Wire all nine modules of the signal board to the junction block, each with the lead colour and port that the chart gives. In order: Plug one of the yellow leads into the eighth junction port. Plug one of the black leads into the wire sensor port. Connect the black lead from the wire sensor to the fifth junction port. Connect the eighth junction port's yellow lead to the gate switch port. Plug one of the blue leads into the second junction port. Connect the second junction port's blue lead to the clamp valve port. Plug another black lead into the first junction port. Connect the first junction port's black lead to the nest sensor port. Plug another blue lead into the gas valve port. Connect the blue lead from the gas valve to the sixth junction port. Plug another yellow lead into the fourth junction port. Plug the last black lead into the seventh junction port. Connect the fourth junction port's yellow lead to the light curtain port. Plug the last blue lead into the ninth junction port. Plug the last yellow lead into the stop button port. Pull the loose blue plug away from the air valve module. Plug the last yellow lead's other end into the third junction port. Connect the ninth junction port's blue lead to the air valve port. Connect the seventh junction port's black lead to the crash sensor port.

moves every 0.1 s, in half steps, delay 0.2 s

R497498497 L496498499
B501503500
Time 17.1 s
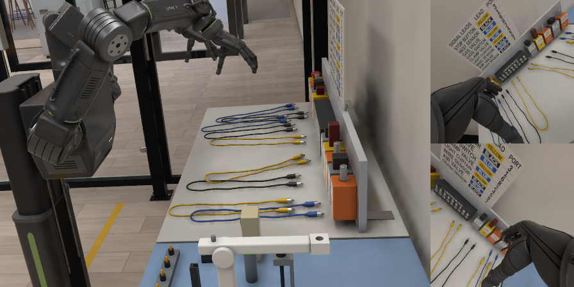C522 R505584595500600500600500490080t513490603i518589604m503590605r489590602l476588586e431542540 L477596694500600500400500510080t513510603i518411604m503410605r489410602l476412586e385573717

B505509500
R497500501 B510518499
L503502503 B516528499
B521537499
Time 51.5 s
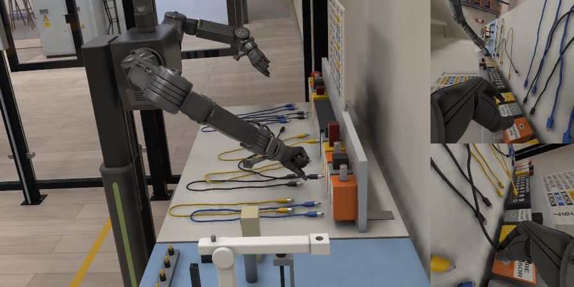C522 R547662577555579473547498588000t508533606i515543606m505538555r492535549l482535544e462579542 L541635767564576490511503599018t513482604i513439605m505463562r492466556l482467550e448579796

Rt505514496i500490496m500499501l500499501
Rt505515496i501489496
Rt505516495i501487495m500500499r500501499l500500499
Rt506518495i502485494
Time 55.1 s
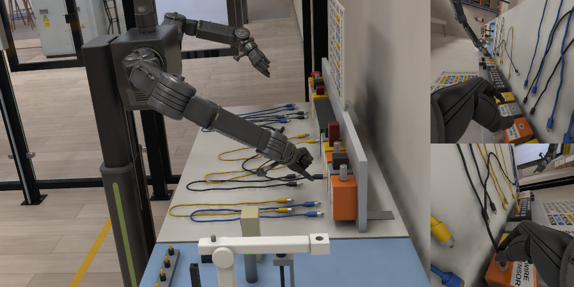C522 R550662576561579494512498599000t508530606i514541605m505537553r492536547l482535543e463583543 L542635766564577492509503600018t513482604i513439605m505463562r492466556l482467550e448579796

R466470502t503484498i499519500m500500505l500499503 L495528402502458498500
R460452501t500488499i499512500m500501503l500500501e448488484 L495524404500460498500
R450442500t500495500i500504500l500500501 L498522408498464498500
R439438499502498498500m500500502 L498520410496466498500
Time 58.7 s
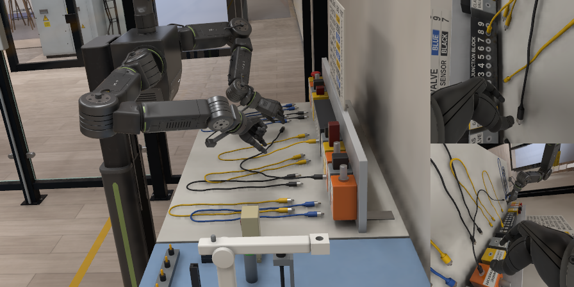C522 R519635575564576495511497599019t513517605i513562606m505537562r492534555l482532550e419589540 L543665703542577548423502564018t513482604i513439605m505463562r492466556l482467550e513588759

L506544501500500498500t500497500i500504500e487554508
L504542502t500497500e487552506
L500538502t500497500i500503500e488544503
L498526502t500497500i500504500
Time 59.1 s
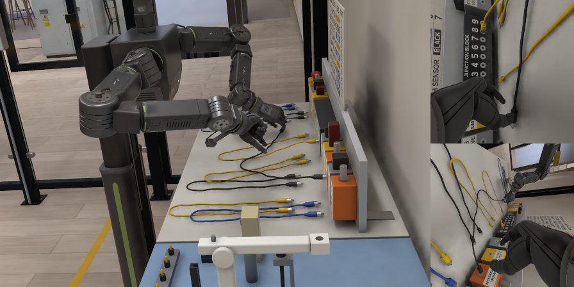C522 R519635575564576495511497599019t513517605i513562606m505537562r492534555l482532550e419588540 L544671703542576548423502564011t513478604i513444605m505463562r492466556l482467550e512594760

Lt500497500
Lt500497500i500504500
Lt500497500i500504500
Lt500496500i500504500
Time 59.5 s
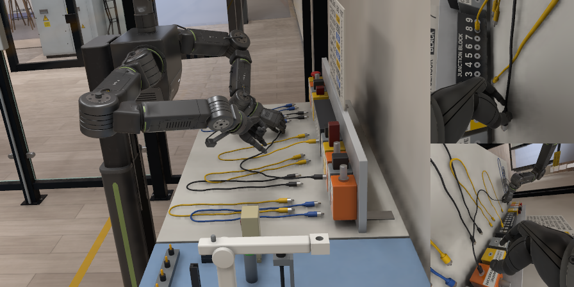C522 R519635575564576495511497599019t513517605i513562606m505537562r492534555l482532550e419589540 L544675703543576548423503564006t513475604i513448605m505463562r492466556l482467550e510600760

Lt500496500i500504500
Lt500496500i500504500
Lt500496500i500504500
Lt501501500i501505500
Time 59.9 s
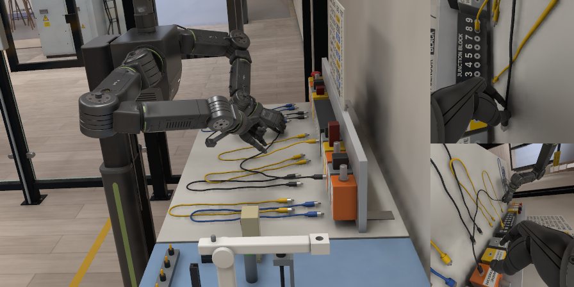C522 R519635575564576495511497599019t513517605i513562606m505537562r492534555l482532550e419589540 L544675703543576548423503564001t512471604i513452605m505463562r492466556l482467550e510600760

Lt501499500i501504500
L498492502500504500500t501493498i501508497m500500499r500500499l501500499
L496478502500510500500t501486496i502512495m500500497r500500497l501500498
L492458503500522500500e474482541
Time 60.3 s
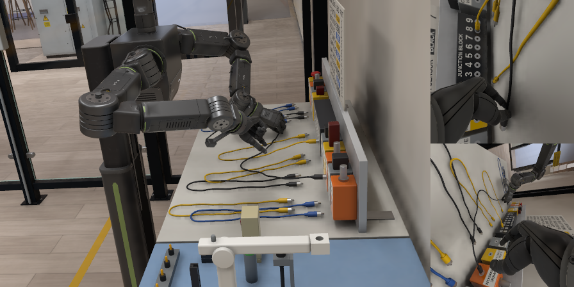C522 R519635575564576495511497599019t513517605i513562606m505537562r492534555l482532550e419589540 L544675703543576548423503564000t512471605i514455606m505463562r492466556l482467550e510600760

L490440501498532500500t501488497m500500497l501500498e464472554
L491434493500540500500m500500497r500500498l500500498
L496442482500544498500t501488496i502513495r500500498
L502458466500546498500t501487495i502515494m500500497r500500498l500500498
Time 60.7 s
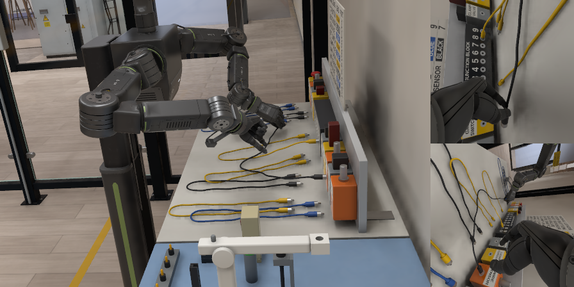C522 R519635575564576495511497599019t513517605i513562606m505537562r492534555l482532550e419589540 L544668703548577543431503573000t513469605i514454606m505463559r492466553l483467548e507597765

L509474451500546500500t502486495i503516494r500500498l500500498
L513486438498546500500m500500498r500500498
L514494432498548500500m500500498r500500498l500499498e523482473
L516498430498548500500t500485494m500500498r500499498
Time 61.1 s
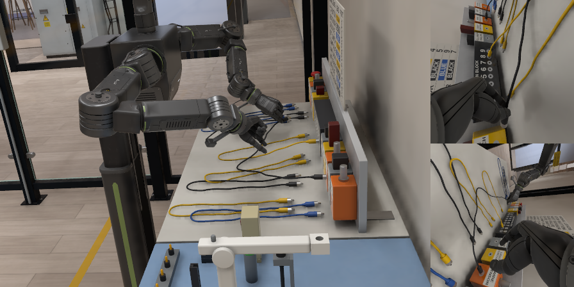C522 R519635575564576495511497599019t513517605i513562606m505537562r492534555l482532550e419589540 L544662696558576529452503588000t513468605i514454606m505463556r492467550l482467546e504592770

L516498430500548500500m500499498l500499498
L518498430500546500500
L518498428500546500500r500499499l500499499
L518500432498546500500
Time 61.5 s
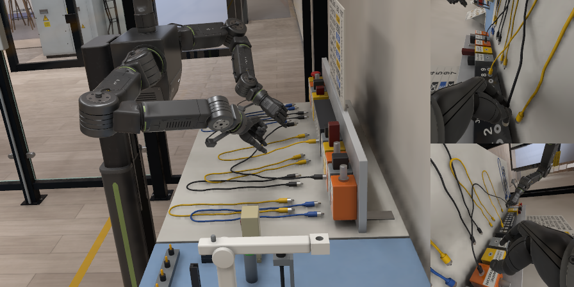C522 R519635575564576495511497599019t513517605i513562606m505537562r492534555l482532550e419589540 L548661684563576513477503597000t515469605i517455606m505463553r492466548l482466544e508589766

L519498435498546500500
L522498447498538500500r499499499
L526500461500526500500
L525500475500514500500
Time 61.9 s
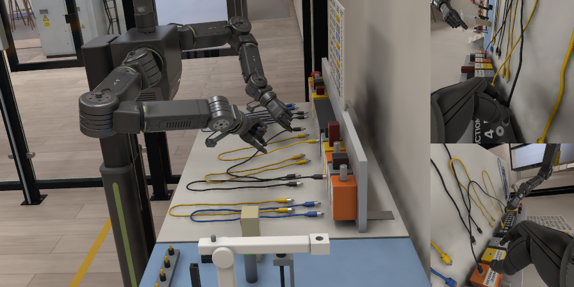C522 R519635575564576495511497599019t513517605i513562606m505537562r492534555l482532550e419589540 L551661672564576496502503600000t515469605i517455606m505462553r492465547l482465543e513586759

L519500486
L511500493
hold
hold
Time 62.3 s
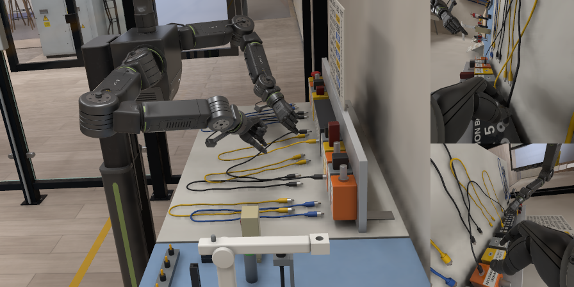C522 R519635575564576495511497599019t513517605i513562606m505537562r492534555l482532550e419589540 L555662667564577491511503599000t515469605i517455606m505462553r491464547l482465543e516585754

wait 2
L504496502
L508494497500502498500
L513492494
L515492494
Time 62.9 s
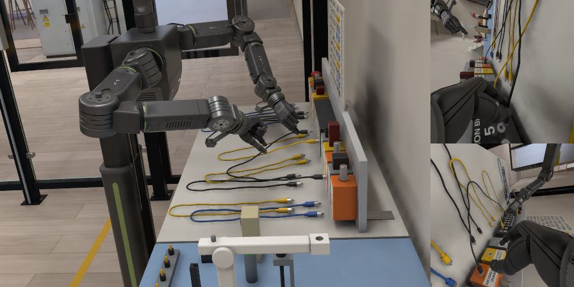C522 R519635575564576495511497599019t513517605i513562606m505537562r492534555l482532550e419589540 L556662667564576491511503599000t515469605i517455606m505462553r491464547l482465543e516585753

L517494494500502500500
L518496498
L512498499
hold
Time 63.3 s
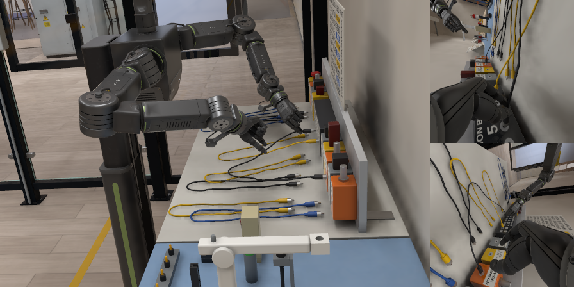C522 R519635575564576495511497599019t513517605i513562606m505537562r492534555l482532550e419589540 L558661666564576490512503599000t515469605i517455606m505462553r491464547l482465543e517584752

hold
hold
L506502501498484498500
L506502501500468498500e505510489
